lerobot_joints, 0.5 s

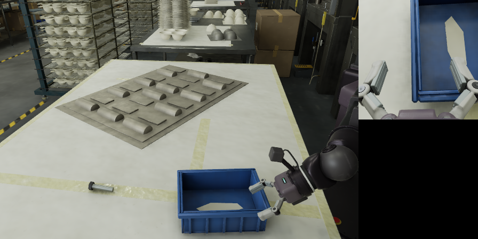R joints -17 170 170 -49 -58 -114, 970 142 889, 69 -47 -55, -57 -83 0, 70. Torso joints 498. Camera 1385 450 1364, -50 -73 -47, -82 58 -2
{"j1.pos": -16.5, "j2.pos": 170.2, "j3.pos": 170.2, "j4.pos": -49.4, "j5.pos": -58.4, "j6.pos": -114.2, "grip.pos": 100, "t1.pos": 497.6}

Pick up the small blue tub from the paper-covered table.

{"j1.pos": -15.5, "j2.pos": 177.5, "j3.pos": 177.5, "j4.pos": -47.2, "j5.pos": -58.3, "j6.pos": -116.0, "grip.pos": 100, "t1.pos": 497.6}
